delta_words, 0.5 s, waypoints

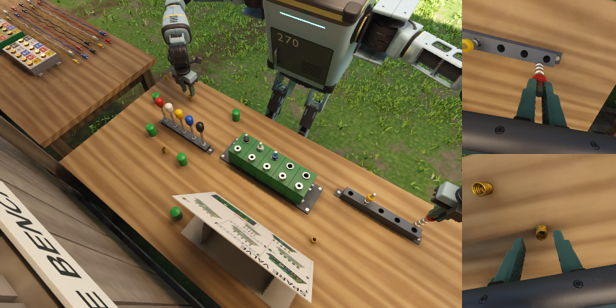R -227 851 871, 1 100 0, 80 0 -60, 40. L 564 719 224, 0 100 0, 80 0 -59, 10. Base. Camera 904, -3 85 52, 100 3 0

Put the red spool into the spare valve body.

R right 0 tipaway 0 L left 181 up 23 away 53 tipaway 0 close 10 B500500500
